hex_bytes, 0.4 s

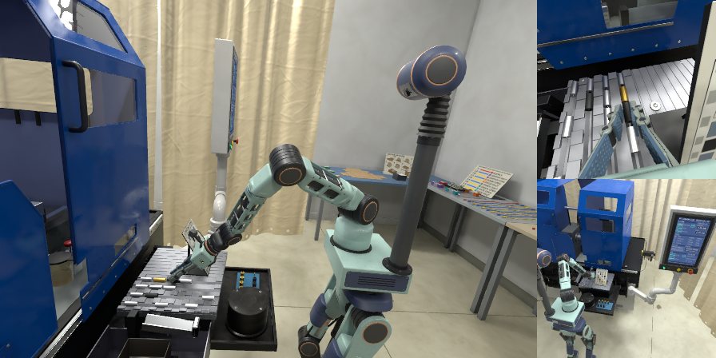R -291 636 863, -71 70 5, -5 -12 99, 16. Base. Camera 1514, 2 26 96, 100 -9 0

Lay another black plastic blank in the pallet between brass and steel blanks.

7B37F983280F81480DFFF800800800
